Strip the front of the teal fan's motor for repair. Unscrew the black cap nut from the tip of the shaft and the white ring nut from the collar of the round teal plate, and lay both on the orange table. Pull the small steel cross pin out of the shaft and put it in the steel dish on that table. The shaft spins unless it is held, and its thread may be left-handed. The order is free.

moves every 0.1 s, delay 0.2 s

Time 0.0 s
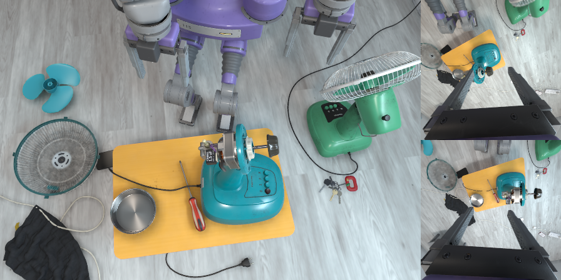C566 R472639344500600500597500478080e457598442 L548641360500600500598500478080e535586462

hold
R500503500 L500503500
R500510500e500509499 L500510500e500509499
R500518499e499519498 L500518500e499519499
R500524499e499525498 L500524499e498524498
R500527500e498522500 L500527499e498524499
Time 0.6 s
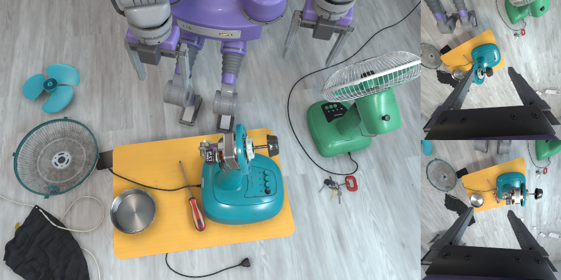C566 R472643344500600500597500478080e456601442 L548646360500600500597500478080e535590462

R500526500e498522500 L500525500e498524499
R500522500e499523498 L500522500e498524499
R500519500e499523498 L500520500e498524498
R500517500e499523497 L500517500e497523498
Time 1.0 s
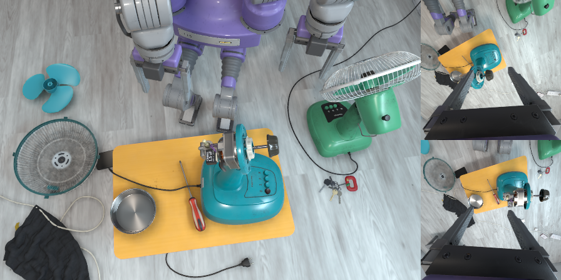C566 R472654344500600500597500478080e456611442 L548657360500600500597500478080e534600462

R500512501e499521497 L500511501e497521498
R500504501
hold
hold
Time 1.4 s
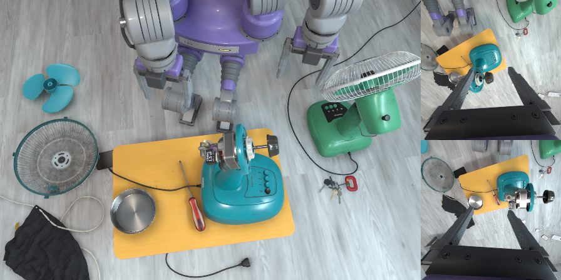C566 R472659344500600500597500478080e455619441 L548662360500600500598500478080e533609461

hold
hold
R510506498500507499500 L499509495500501508500
R521512497500514497500 L498518489500503516500
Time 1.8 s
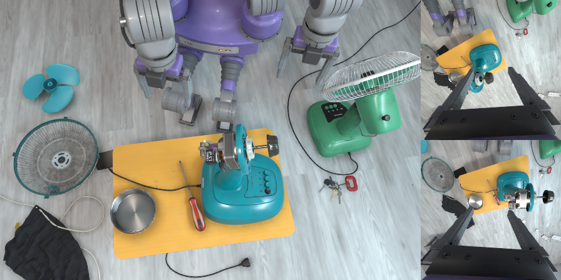C566 R472659344500600500597500478080e455619441 L548662360500600500597500478080e533608461

R526515495501517496500 L499522486499503519500
R525515495501518496500 L498521487499503519500
R525514495501518496500 L497520487499503519500
R526514496501518496500 L498520487499503519500
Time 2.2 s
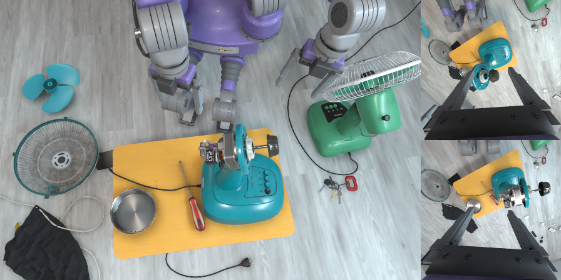C566 R482664342505600500590496456080e457620440 L547670355475597500593524474080e533609454

R526515495501518496500 L498520487498503519500
R526515495502518496500 L498520487498502518500
R525514495502518496500 L498519487498502518500
R525514495502518496500 L498519487498503519500
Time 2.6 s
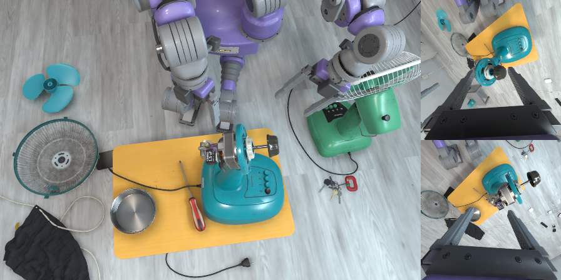C566 R493671340510599500574492433080e459621438 L546678350449586499582548469080e536610444

R525514496502518496500 L499518487498503519500
R526514496503518496500 L499518487498502519500
R526514495503517496500 L499518487498502519500
R525514495503517496500 L499518487497502519500
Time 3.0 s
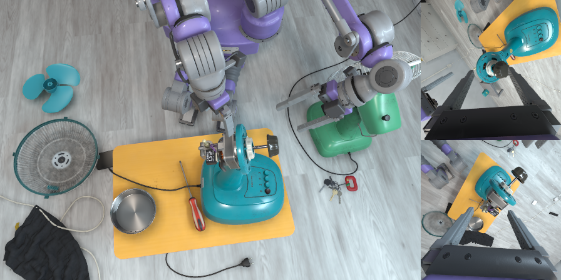C566 R504677339516599500553492416080e461622436 L546686344427568499564568464080e543614432

R525515495503517496500 L500518487497502518500
R525515496504518497500 L500518487497501518500
R526514496504518497500 L500517487497501518500
R525514495504517496500 L500515488497501517500
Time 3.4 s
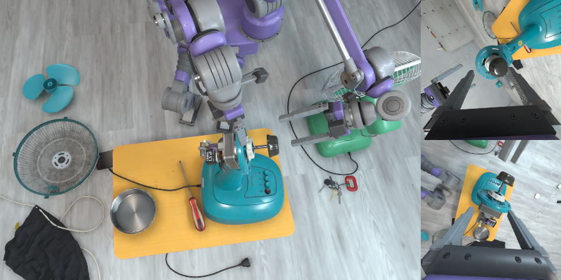C566 R515683337521598500529494405080e464625433 L545694338411546498542581460080e551622419

R523513495504515496500 L501511492498501512500
R520511496503514497500 L500507495499500507500
R514507498502510498500 L500503498500500503500
R508505499502506498500
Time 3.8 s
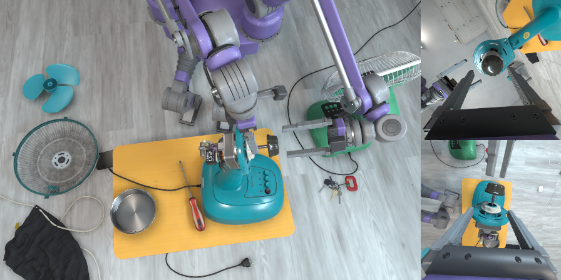C566 R525688335526597500506499400080e467628430 L546699335404528498526586457080e558629410

R504503499 L500501500500500500500
hold
L500500500
hold
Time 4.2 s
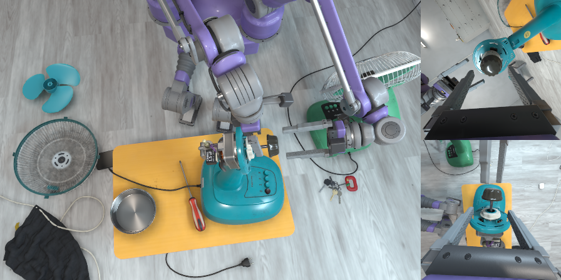C566 R527690334527596501501500400080e468629429 L546699334404527498525586456080e558630409

hold
R500514500500500500460 L492503499
R501529499500500500460 L484506499500501500497
R502535499500500500460 L481506499
R504533499500499500460 L484505499
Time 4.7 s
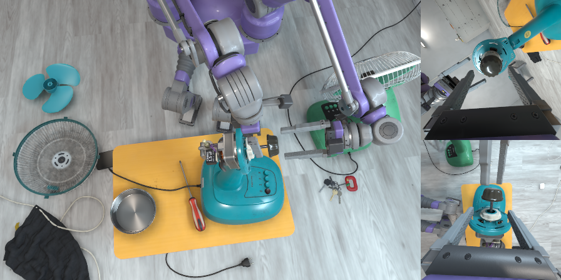C566 R527696334527596500501500400066e468629429 L542700334404527498525586456080e557630409

R504526500500499500468 L487504500
R503518500500500500500 L490503500
L494501500
R501502500
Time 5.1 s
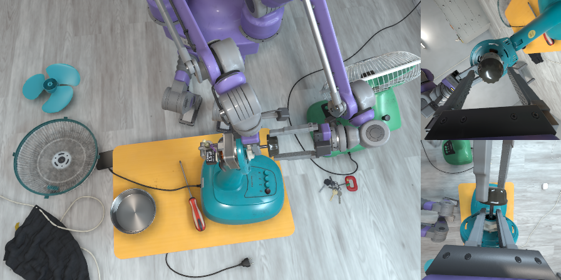C566 R529707334527596501501500400019e469630427 L536702334404527499525586456077e555629409

hold
R500500500500500500480 L501500500500500500460
L501500500500500500460
L500500500500500500460
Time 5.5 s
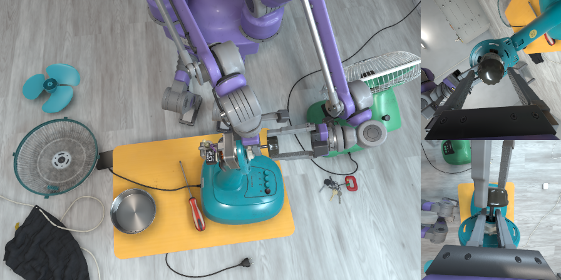C566 R529708334527596500501500400008e469630427 L536702334404527499525586456077e555629409

L500500500500500500460
L500501500500500499490
L500501500500500499490
L500501500500500500490
hold
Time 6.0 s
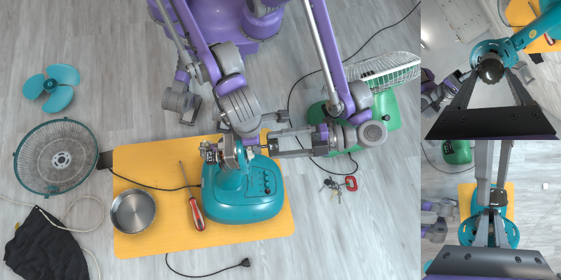C566 R529708334528596500501500400008e469630427 L536702334404527499525586456063e555629409

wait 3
L500501500519495500500
L500501500538489500500
L500501500546487500500
L500500500543488500500
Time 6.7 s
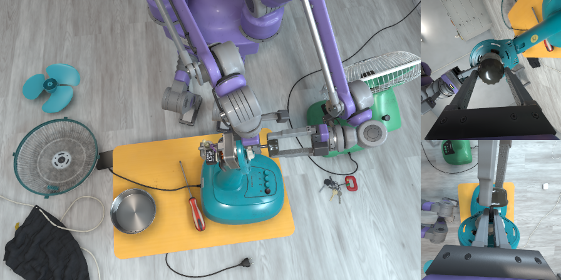C566 R529708334528596501502500400008e469631427 L536702334404527499527595482063e555629409

L500500500528492500500
hold
hold
hold
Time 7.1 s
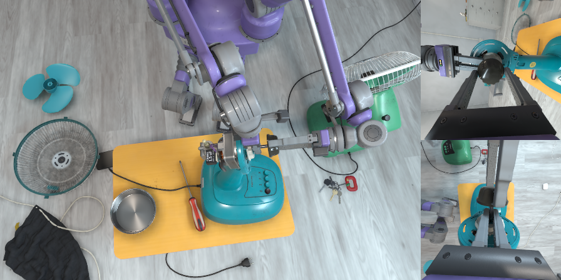C566 R529708334528596500501500400008e469630427 L536702334404527499526593524063e555629409

L500500500520495500500
L500500500540489500500
L500500500548486500500
L500500500549486500500
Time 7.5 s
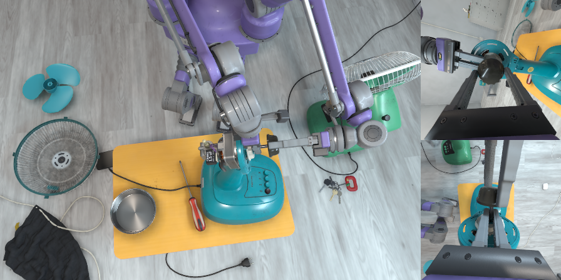C566 R529708334528596500501500400008e469630427 L536702334404527499522583552063e555629409

L500500500549487500500
L500500500549487500500
L500500500549487500500
L500500500549487500500
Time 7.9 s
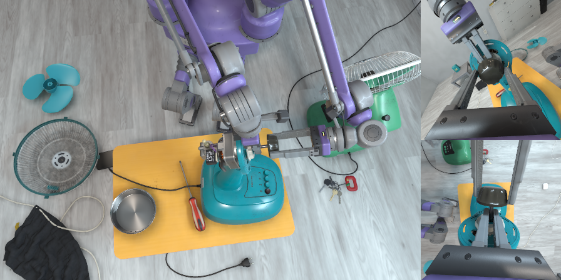C566 R529708334528596500501500400008e469630427 L536702334404527498506527596063e555629409

L500500500549487500500
L500500500549486500500
L500500499549486500500
L500500499549486501500
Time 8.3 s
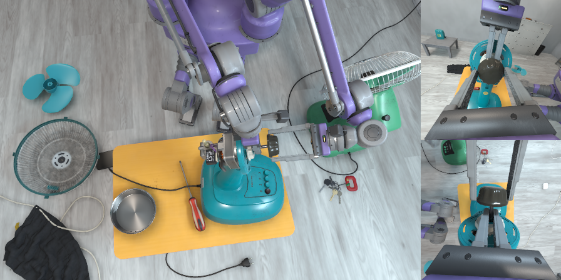C566 R529708334528596500501500400008e469630427 L536702334404528498486457589063e555629409

L500500499549486501500
L500500499549486501500
L500500499549486501500
L500500499546487501500
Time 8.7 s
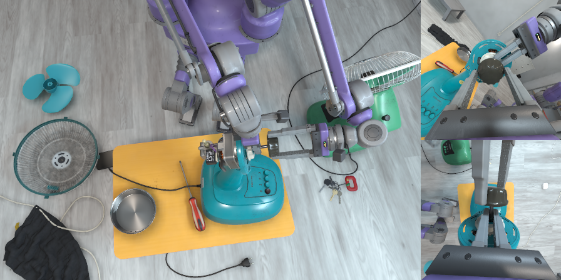C566 R529708334528596500501500400008e469630427 L536702334404528499473410534063e555629409

L500500499529491501500
L500500499511496501514
hold
hold
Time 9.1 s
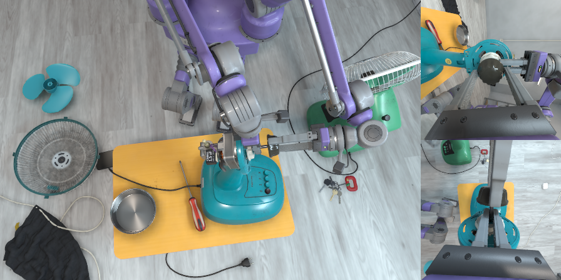C566 R529708334528596500501500400008e469630427 L536702334404528499472405489063e555629409

L500500500499500500500
L500500500
hold
hold
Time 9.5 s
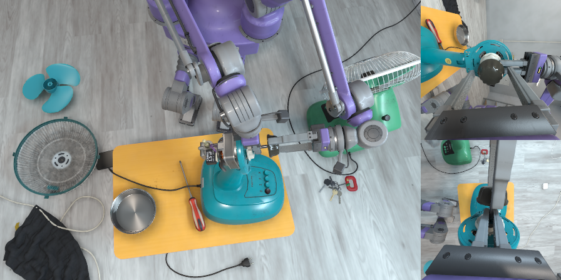C566 R529708334528596500501500400008e469630427 L536702334404528499472404489077e555629409

L500500501478506500500
L500500501455513500500
L500500500446516500500
L500500500446516500500
L500500500445515500500
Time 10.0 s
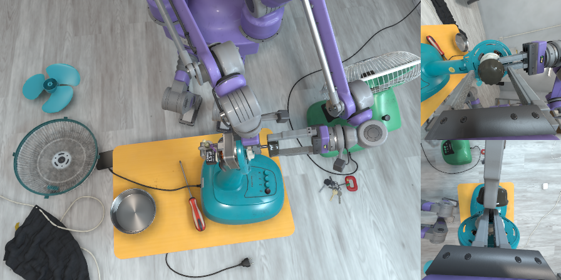C566 R529708334528596500501500400008e469630427 L536702334404528499474409532077e555629409

L500500500445515500500
L500500500445516499500
L500500500446516499500
L499499500446516500500
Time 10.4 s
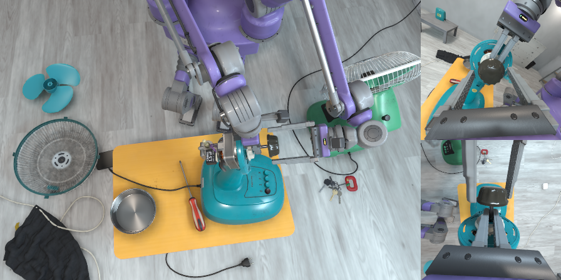C566 R529708334528596500501500400008e469630427 L536702334404527499488462592077e555629409

L500500500445516500500
L500500500445515500500
L500500501446515500500
L500500501446516499500
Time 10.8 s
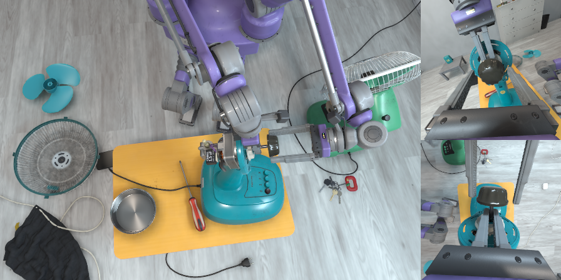C566 R529708334528596500501500400008e469630427 L536702334404527499511540591077e555629409

L500500500445516499500
L500499500445516500500
L500500500445515500500
L500500500446515499500
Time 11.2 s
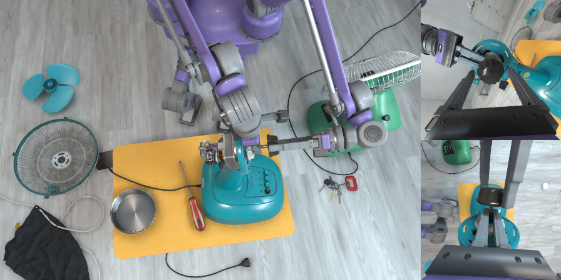C566 R529708334528596500501500400008e469630427 L536702334404528499526592530077e555629409

L500500500446516499500
L500500500445516499500
L500500500445516500500
L500499501446516500500
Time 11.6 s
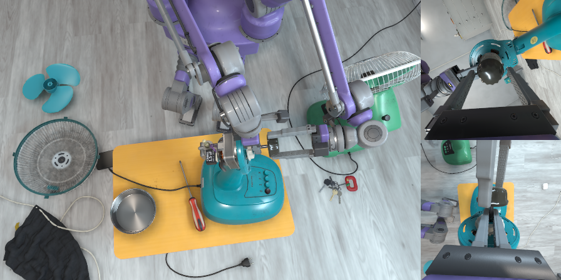C566 R529708334528596500501500400008e469630427 L536702334404528499524583449077e555629409

L500500500446515500500
L500500500445515500500
L500500500445516499500
L500500500445516499500
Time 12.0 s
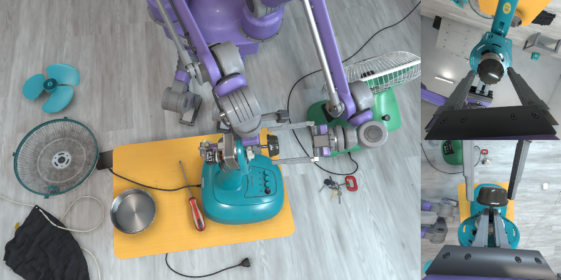C566 R529708334528596500501500400008e469630427 L536702334404527499507519402077e555629409

L500500501446515500500
L500500501446515500500
L500500500449515500500
L500500500467510500500
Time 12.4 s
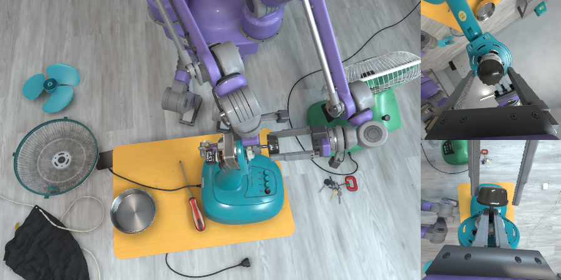C566 R529708334528596500501500400008e469630427 L536702334404527499485443419077e555629409

hold
L500499500498500500500
L500499500500499500460
L500500500500500500460
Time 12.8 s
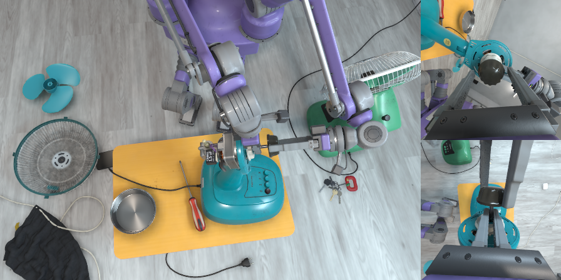C566 R529708334528596500501500400008e469630427 L536702334404527499477417449077e555629409

L500500500500500500460
L499500500500500500460
L499500500500500500490
L499500500500500500490
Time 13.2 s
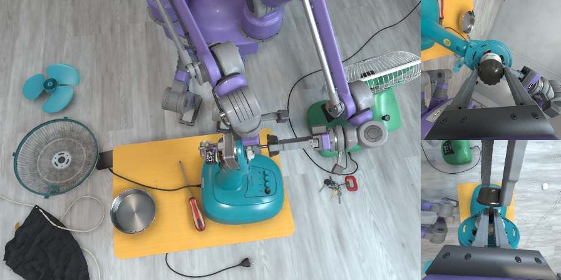C566 R529708334528596500501500400008e469630427 L536702334404527499477417449061e555629409

L500500500500500500490
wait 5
L500500500523493500500
L500500500545487500500
L500500500554485500500
L500500500554485500500
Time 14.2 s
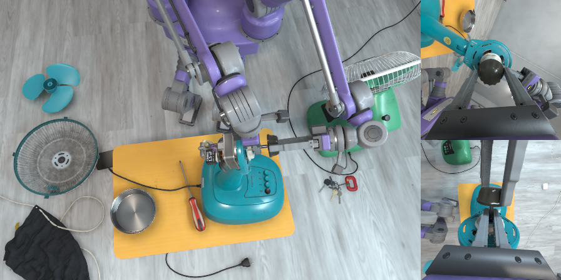C566 R529708334528596500501500400008e469630427 L536702334404527499481430431061e555629409

L500500500554485500500
L500500500555485500500
L500500499555485500500
L500500499555485500500
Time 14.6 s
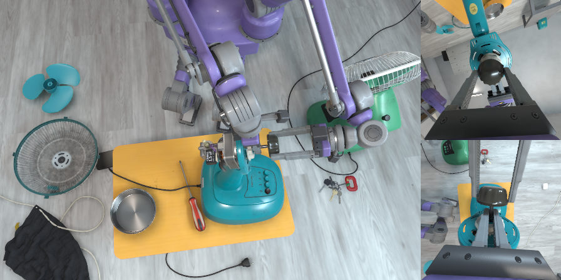C566 R529708334528596500501500400008e469630427 L536702334404527499502501400061e555629409

L500500499555485500500
L500500499555484500500
L500500499555484500500
L500500499554484501500
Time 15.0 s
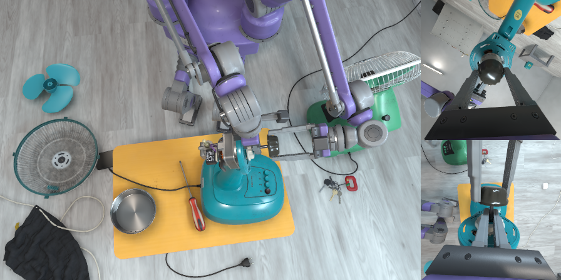C566 R529708334528596500501500400008e469630427 L536702334404528499522573435061e555629409

L500500499554484501500
L500501499555484501500
L500501499555484501500
L500501499554484501500
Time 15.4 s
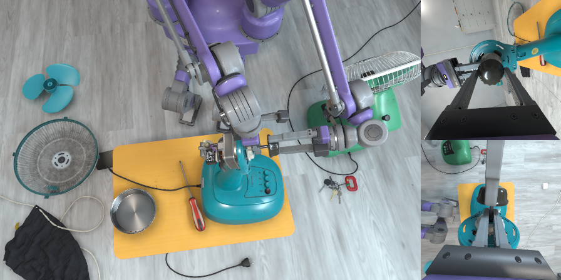C566 R529708334528596500501500400008e469630427 L536702334404528499528595512061e555629409

L500501499554484501500
L500501499555484501500
L500501499555484501500
L500502499554484500500
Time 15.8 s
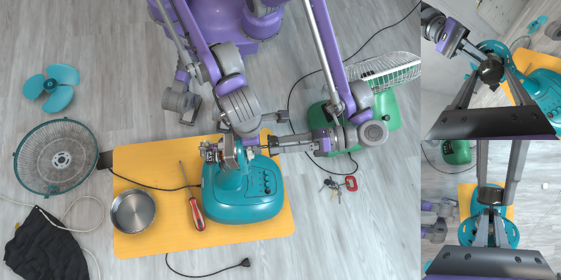C566 R529708334528596500501500400008e469630427 L536702334404528499515555582061e555629409

L500502499554484500500
L500502499555484500500
L500502500555484500500
L500502500554484499500
